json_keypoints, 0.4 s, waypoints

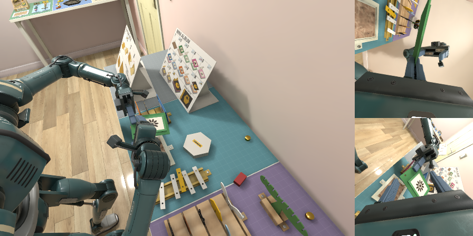R 434 -28 231, -3 90 -44, 47 41 78, 81. L 434 53 193, -4 -98 -17, 9 -17 98, 2. Base. Camera 434 -433 711, 22 62 -75, 91 -40 -7
{"right": {"points": [437.6, -135.1, 284.8, 409.9, -48.3, 191.7, 457.2, -7.0, 271.2]}, "left": {"points": [438.5, 170.8, 212.8, 435.1, 50.7, 203.4, 433.0, 54.5, 181.6]}, "base": [0.0, 0.0, 0.000]}

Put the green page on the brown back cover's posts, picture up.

{"right": {"points": [470.9, -98.9, 294.7, 416.8, -35.7, 194.5, 468.4, 25.6, 256.5]}, "left": {"points": [464.1, 166.8, 232.1, 436.7, 53.2, 202.8, 438.6, 59.5, 183.7]}, "base": [0.5, 0.1, 0.000]}
